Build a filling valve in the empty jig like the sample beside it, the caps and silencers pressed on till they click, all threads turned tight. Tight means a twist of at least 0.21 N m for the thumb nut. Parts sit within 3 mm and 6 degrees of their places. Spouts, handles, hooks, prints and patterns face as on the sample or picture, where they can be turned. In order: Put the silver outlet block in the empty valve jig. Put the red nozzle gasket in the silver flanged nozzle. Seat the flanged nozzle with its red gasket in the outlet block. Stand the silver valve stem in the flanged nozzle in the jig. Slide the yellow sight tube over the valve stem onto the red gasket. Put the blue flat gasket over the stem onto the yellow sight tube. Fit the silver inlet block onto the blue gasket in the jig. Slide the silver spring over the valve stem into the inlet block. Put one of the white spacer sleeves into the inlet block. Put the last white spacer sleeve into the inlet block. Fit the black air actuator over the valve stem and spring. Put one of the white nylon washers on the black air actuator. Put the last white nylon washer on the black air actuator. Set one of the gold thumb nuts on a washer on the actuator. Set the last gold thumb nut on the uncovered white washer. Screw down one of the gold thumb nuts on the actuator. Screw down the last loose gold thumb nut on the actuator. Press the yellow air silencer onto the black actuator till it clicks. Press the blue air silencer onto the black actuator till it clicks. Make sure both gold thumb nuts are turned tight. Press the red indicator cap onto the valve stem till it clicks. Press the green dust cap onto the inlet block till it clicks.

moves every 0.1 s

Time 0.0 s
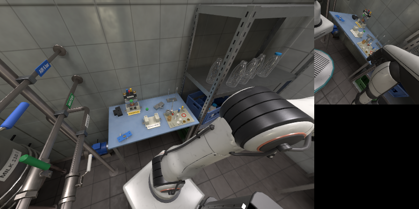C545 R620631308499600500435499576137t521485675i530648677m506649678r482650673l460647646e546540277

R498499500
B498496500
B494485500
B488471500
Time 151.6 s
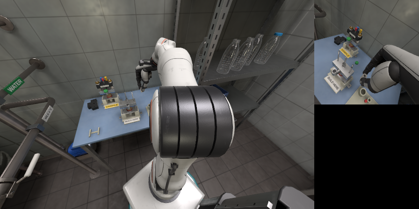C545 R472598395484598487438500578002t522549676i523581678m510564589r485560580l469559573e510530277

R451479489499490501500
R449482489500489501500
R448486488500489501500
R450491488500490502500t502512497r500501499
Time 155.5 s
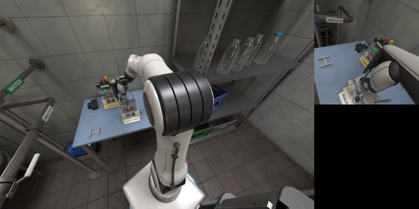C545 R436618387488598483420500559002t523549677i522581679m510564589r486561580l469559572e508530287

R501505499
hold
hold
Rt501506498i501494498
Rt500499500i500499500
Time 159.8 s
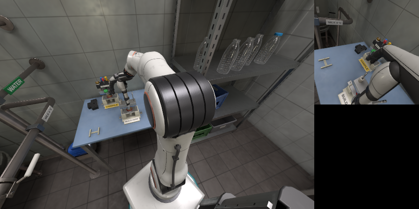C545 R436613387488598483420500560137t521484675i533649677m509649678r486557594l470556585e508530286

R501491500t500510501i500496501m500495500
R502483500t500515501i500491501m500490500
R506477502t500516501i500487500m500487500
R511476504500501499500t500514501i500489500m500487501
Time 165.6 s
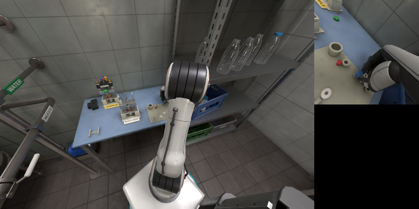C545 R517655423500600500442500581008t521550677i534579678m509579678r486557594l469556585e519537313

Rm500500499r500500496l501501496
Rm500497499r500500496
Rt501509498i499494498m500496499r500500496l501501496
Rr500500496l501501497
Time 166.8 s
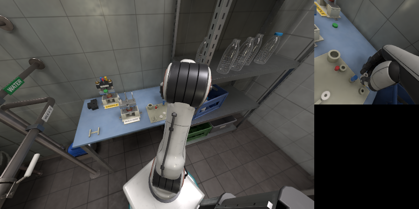C545 R516641422500600500442500582006t521553677i534578679m509581678r486559580l469559573e517534306

R474460487499501500500t502512496r500502499
R467462483499501500500m500495498
R464464481500502500500
R462466480
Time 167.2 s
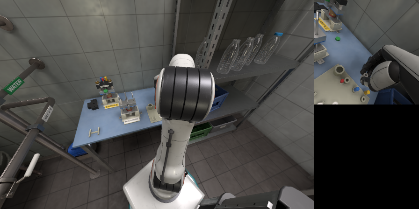C545 R503625415500600500444500583005t521553676i533578678m509580677r486561580l469560572e512531292

R462467480499502500500
R461468480499502501500
R460469480499502501500
R459470480
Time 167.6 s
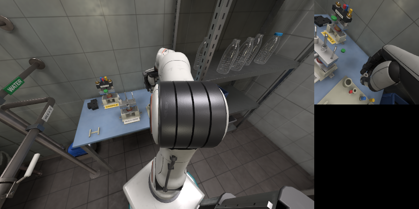C545 R486611407500600500447500585005t521553676i533578678m509580677r486561580l469560572e510530279

R459471479500501500500
R459473479500502501500
R459474479500502501500
R464479482499502501500
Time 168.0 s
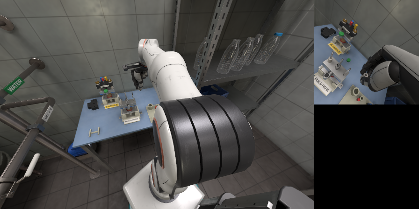C545 R468599398501600501449500586005t521553676i533578678m509580677r486561580l469560572e513531271

R470485484
R479495489
R487503494500500501500
R494504497
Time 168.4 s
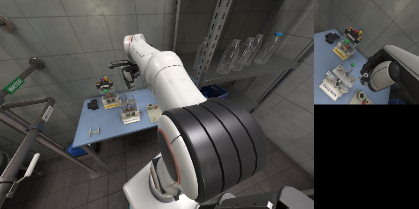C545 R458596393500600500451500587005t521553676i533578678m509580677r486561580l469560572e514531269

hold
hold
hold
hold
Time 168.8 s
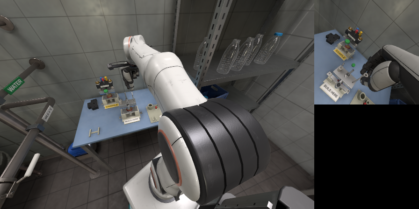C545 R457596392500600500450500587005t521553676i533578678m509580677r486561580l469560572e515531269

hold
R501501500
hold
hold
Ri499491497m499496499
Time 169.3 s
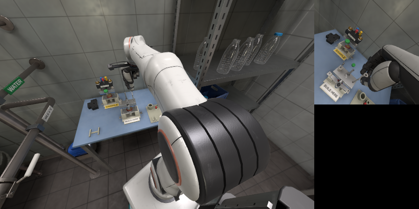C545 R457596392500600500450500587005t521553676i533578678m509580677r486561580l469560572e515531269

hold
hold
R500502500
R499504500
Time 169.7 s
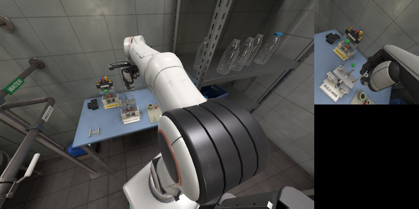C545 R457597392500600500450500587005t521553676i535577678m508580678r486561580l469560572e515531269

R499505499
R500504499
R501504500
R501504500
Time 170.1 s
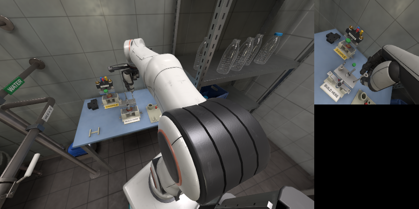C545 R457599392500600500450500587005t521553676i535577678m508580678r486561580l469560572e515531269

R500505500
R500504500
hold
hold
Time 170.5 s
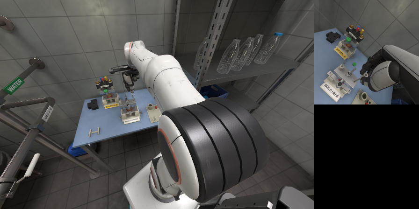C545 R457601392500600500450500587005t521553676i535577678m508580678r486561580l469560572e514531269

hold
R501509499
R501518499
R500525500
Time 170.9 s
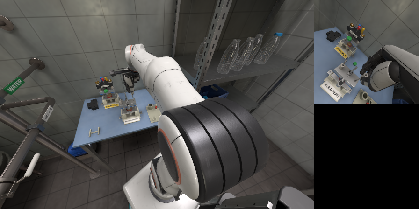C545 R457605392500600500450500587005t521553676i535577678m508580678r486561580l469560572e514531269

R500528500
R500527500
R500523499t504512497i497492497m500496498
R500516499
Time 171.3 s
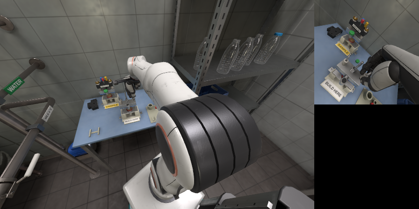C545 R457616392500600500450500587005t521552676i534577678m508580678r486561580l469560572e514531271

R500511499
hold
R501502500
hold
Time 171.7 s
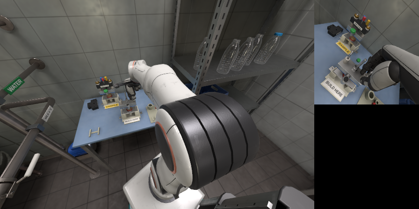C545 R457619392500600500451500587005t521552677i534577678m508580678r486561580l469560572e514531272

hold
Rt502509498i498493498m500498499
Rt501503499i499498499m500499499
Rt500499500i500501500m500501500
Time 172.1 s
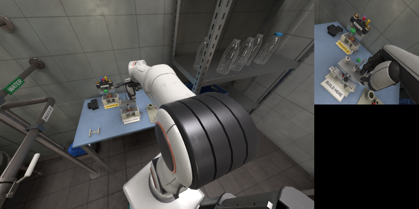C545 R457619392500600500451500587006t521552677i533578678m508580678r486561580l469560572e514531272

Rt500499500m500501500
Rt500498500i500502500m500502500
Rt500498500i500502500m500503500
Rt500495500i500507500m500506500r500499502l500499502
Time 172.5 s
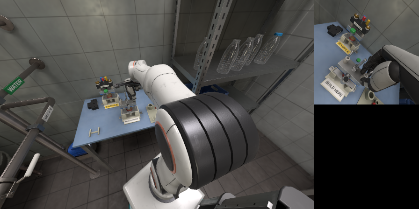C545 R457619392500600500451500587011t521549677i534580678m508582677r486561580l469560572e514531272

Ri500508499m500506500r500496504l500500504
R500499499i500506500r500498508l501497507
Rm500501500r500499506l500498504
Rr500500504l501497505
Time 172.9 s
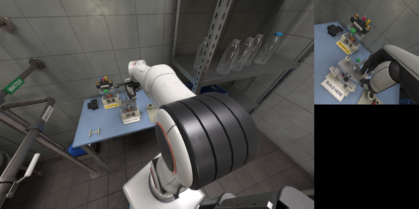C545 R457619392500600500451500587022t521545677i534588678m508588678r486558587l469557579e514531272

Rr500500503l501498504
Rr500500503l501499504
Rr500500503
Rr500500503l500500502
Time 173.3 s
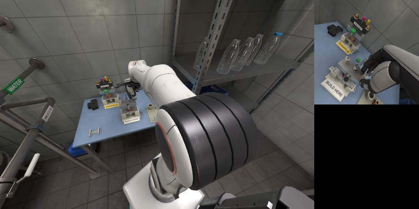C545 R457619392500600500451500587022t521545677i534588678m508588677r486557591l470555583e514531272

R500498500t500498500i500502500m500502501r500500503
R500492500t500492500i500507500m500508501
R500485500t500487499i500513499m500513500
R500477500t500484500i500516500m500516500
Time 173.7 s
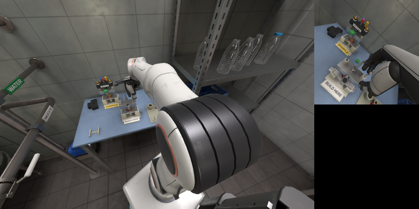C545 R457615392500600500451500587042t521535677i534598678m509598678r486557594l469555584e514531271

R498472501t500483500i500517500m500517500
R493470502t500483500i500517500m500517500
R488470503t501483500i500517500m500516500
R483472505500501499500t501483500i500517500m500516500
